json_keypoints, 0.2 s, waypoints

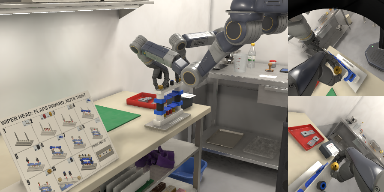R 521 -150 1091, 0 0 -100, 28 -96 0, 24, tips 14 26 124, 24 66 126, 6 65 126, -10 43 56, -22 42 51. L 523 29 1091, 0 0 -100, 37 93 0, 24, tips 16 -26 125, 25 -66 125, 6 -64 125, -10 -43 56, -21 -42 51. Base. Camera -304 1421 1509, 53 -80 -28, -83 -55 0
{"right": {"points": [520.5, -149.7, 1211.3, 514.7, -128.9, 1091.3, 527.1, -170.8, 1091.3], "thumb": [14.2, 26.5, 124.3], "index": [23.7, 65.6, 126.3], "middle": [5.7, 64.8, 125.7], "ring": [-10.3, 43.3, 55.5], "little": [-21.9, 41.8, 50.5]}, "left": {"points": [522.6, 28.9, 1211.4, 531.2, 49.3, 1091.4, 514.9, 8.6, 1091.3], "thumb": [15.6, -26.1, 124.5], "index": [24.5, -65.9, 125.3], "middle": [5.6, -63.8, 125.0], "ring": [-9.8, -42.8, 55.9], "little": [-21.3, -41.7, 51.0]}, "base": [0.0, 0.0, 0.000]}

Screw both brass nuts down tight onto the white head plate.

{"right": {"points": [522.2, -148.2, 1211.3, 506.6, -129.5, 1091.3, 538.3, -166.6, 1091.3], "thumb": [14.2, 22.5, 124.3], "index": [23.7, 68.6, 126.2], "middle": [5.7, 67.8, 125.7], "ring": [-10.6, 43.6, 55.3], "little": [-21.4, 41.4, 51.1]}, "left": {"points": [524.2, 29.0, 1209.4, 523.4, 53.6, 1089.5, 525.3, 5.0, 1089.4], "thumb": [16.6, -23.1, 124.5], "index": [24.5, -69.9, 125.3], "middle": [5.7, -66.8, 125.0], "ring": [-10.2, -42.2, 56.1], "little": [-20.9, -41.0, 51.3]}, "base": [0.0, -0.1, 0.000]}
